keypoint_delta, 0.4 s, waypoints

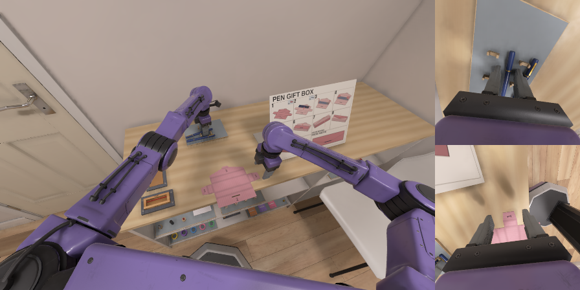R 185 577 326, 0 100 0, 30 0 -95, 62. L -70 608 572, 0 100 0, 42 0 -91, 30. Base. Head 8 52. Camera 1409, 0 79 62, 100 0 0

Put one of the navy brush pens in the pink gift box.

R500500500 L500500500497501506503501495 B500500500
